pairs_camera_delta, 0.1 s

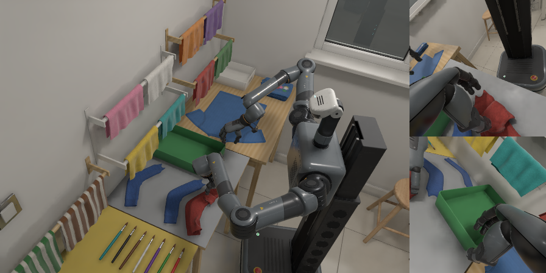R 131 24 1760, -6 73 69, -100 -9 0, 40, tips 17 19 123, 26 75 124, 6 75 124, -15 75 121. L 44 253 1625, -17 77 62, -77 29 -57, 62, tips 17 -7 124, 27 -86 125, 6 -86 125, -16 -86 121. Base. Camera 1346, 7 -73 -68

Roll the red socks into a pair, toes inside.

R: position x=+0 y=+0 z=+0 grip=+1 thumb thumb_x=+0 thumb_y=+0 thumb_z=+0 index index_x=+0 index_y=+0 index_z=+0 middle middle_x=+0 middle_y=-1 middle_z=+0 ring ring_x=+0 ring_y=+0 ring_z=+0 | L: position x=+1 y=+6 z=+6 rotation rx=+0.0 ry=+0.1 rz=+0.0 grip=-6 thumb thumb_x=+0 thumb_y=-3 thumb_z=+0 index index_x=+0 index_y=+2 index_z=+0 middle middle_x=+0 middle_y=+1 middle_z=+0 ring ring_x=+0 ring_y=+2 ring_z=+0 | base forward=+0 left=+0 turn_left=+0.0
